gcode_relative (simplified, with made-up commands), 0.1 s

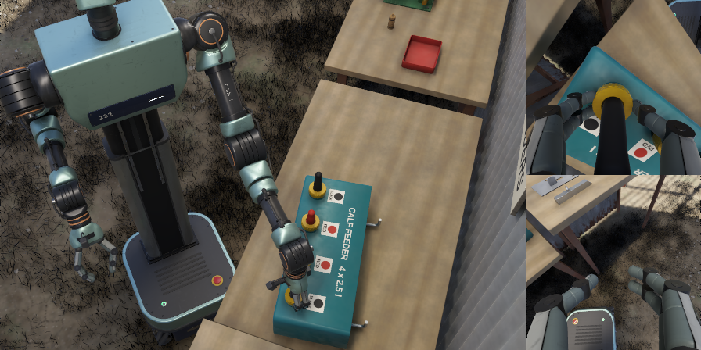R 331 -239 231, 64 -1 -77, -1 -100 0, 42, tips 0 -31 146, 12 29 147, -12 29 147. L 601 233 162, 0 0 -100, -100 8 0, 46, tips 0 32 145, 12 -31 146, -12 -32 146. Base. Camera 1195 -101 1685, -54 23 -81, 43 90 -3

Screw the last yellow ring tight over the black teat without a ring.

T2 G91 G1 X-0.8 Y0.1 Z-0.2 A-0.2 B-0.1 C-11.3 S31.9
